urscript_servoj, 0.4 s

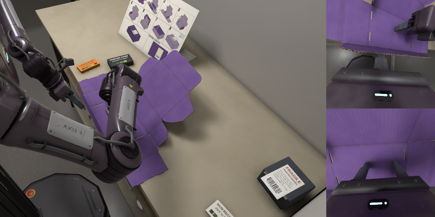R joints 44 23 -76 92 -76 -50 142, 406 -36 856, 18 1 -98, 6 -100 0, 70. L joints 31 63 -103 132 16 -48 91, 281 88 900, 45 -34 -83, 1 -92 38, 0. Torso joints 851. Base. Camera 198 -618 1665, 35 55 -76, 87 -48 6
servoj([0.7744, 0.3965, -1.3190, 1.6040, -1.3278, -0.8711, 2.4848]) # right
rq_move(93) # right
servoj([0.5398, 1.0992, -1.7927, 2.3054, 0.2825, -0.8449, 1.5941]) # left
rq_move(255) # left
set_torso([0.851])
set_base([0.000, 0.000, 0.0000])

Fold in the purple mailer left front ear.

servoj([0.7695, 0.4007, -1.3270, 1.5982, -1.3073, -0.8689, 2.4626]) # right
servoj([0.5518, 1.3835, -1.7717, 2.2334, 0.1201, -0.3174, 1.7682]) # left
set_base([0.000, 0.000, -0.0001])
